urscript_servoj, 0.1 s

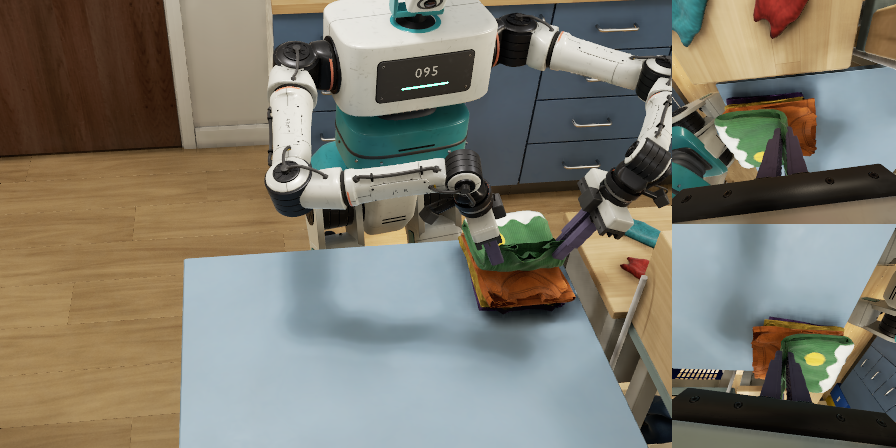R joints 78 19 -73 92 91 -82 -8, 442 51 945, -7 40 -91, -98 15 14, 8. L joints 89 48 -87 89 113 -86 -56, 461 178 944, -19 -37 -91, 98 -16 -14, 8. Torso joints 346. Base. Camera 1465 -588 2037, -72 22 -66, 28 96 2
servoj([1.3633, 0.3259, -1.2719, 1.6122, 1.5796, -1.4363, -0.1450]) # right
rq_move(239) # right
servoj([1.5568, 0.8333, -1.5235, 1.5616, 1.9750, -1.5039, -0.9789]) # left
rq_move(239) # left
set_torso([0.346])
set_base([0.000, 0.000, 0.0000])

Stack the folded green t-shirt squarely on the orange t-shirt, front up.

servoj([1.3574, 0.3247, -1.2750, 1.6045, 1.5735, -1.4310, -0.1533]) # right
servoj([1.5513, 0.8269, -1.5244, 1.5488, 1.9714, -1.5012, -0.9849]) # left
rq_move(245) # left
set_base([0.000, 0.000, 0.0002])
